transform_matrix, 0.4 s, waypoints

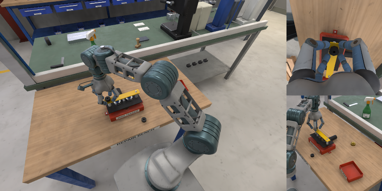R 492 83 139, 0 0 -100, 76 -65 0, 44, tips 0 -31 157, 31 0 157, 0 32 158, -32 0 158. Base. Camera 7 126 687, 57 -31 -76, -48 -88 0
matrix: 0.655 0.756 0.003 0.492 0.756 -0.655 0.000 0.083 0.002 0.002 -1.000 0.139; gripper: 0.044; thumb: 0.000 -0.031 0.157; index: 0.031 0.000 0.157; middle: 0.000 0.032 0.158; ring: -0.032 0.000 0.158
base: 0.000 0.000 0.000

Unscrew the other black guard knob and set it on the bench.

matrix: 1.000 -0.029 -0.001 0.492 -0.029 -1.000 -0.003 0.084 -0.001 0.003 -1.000 0.139; gripper: 0.033; thumb: 0.000 -0.026 0.157; index: 0.027 0.000 0.157; middle: 0.000 0.026 0.158; ring: -0.026 0.000 0.158
